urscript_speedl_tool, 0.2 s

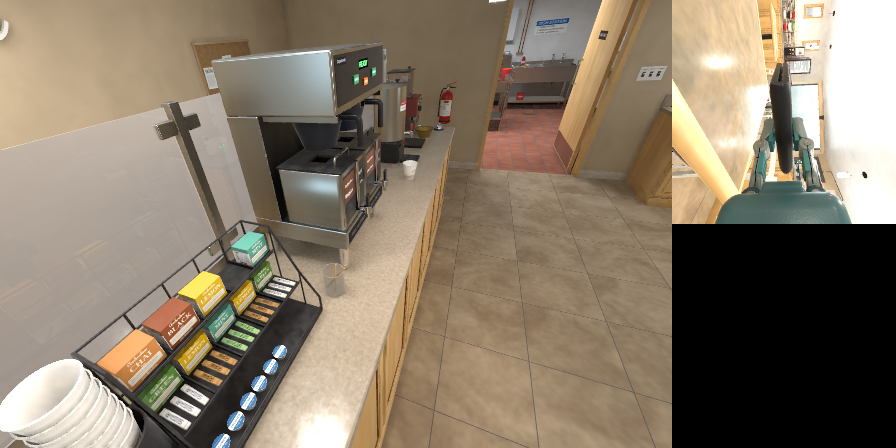R 1216 895 -558, -42 0 -91, 0 -100 0, 16. Base. Camera 1800, -5 55 83, 100 9 0

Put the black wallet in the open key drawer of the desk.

speedl(in_tool([0.000, 0.000, 0.000, 0.00, 0.00, 0.00]), a=5)
rq_move(255)
set_base([-0.068, -0.046, -0.05])
